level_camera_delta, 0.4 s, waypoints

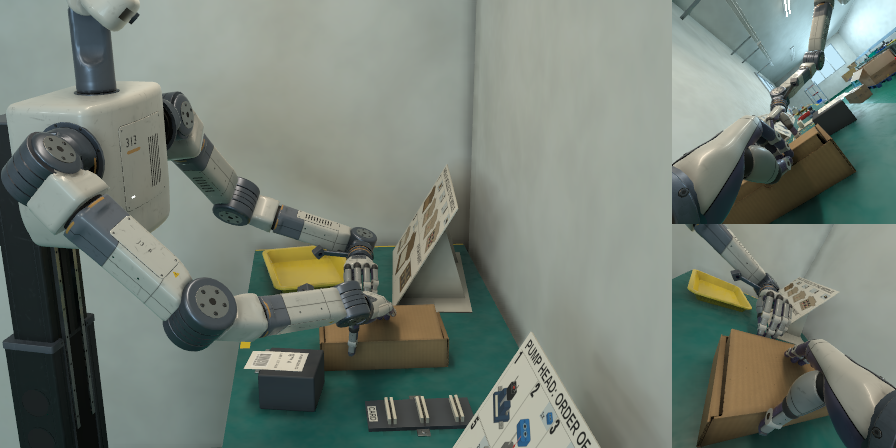R 45 774 1632, 1 92 40, 44 -37 82, 96, tips 17 -10 124, 21 106 124, 3 105 126, -13 107 122, -28 104 102. L 24 761 1749, -2 71 -71, 2 71 71, 0, tips 15 -44 123, 21 -54 126, 4 -49 125, -13 -51 121, -27 -53 109. Base. Camera 846, -1 31 95, 100 2 0

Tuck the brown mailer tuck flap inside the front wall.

R500506503490500501499t499499499i500500500m501499500r500500500l500500500 L501499504500499500501t500500500i500501500m500499500r500500500l500500499 B500500500
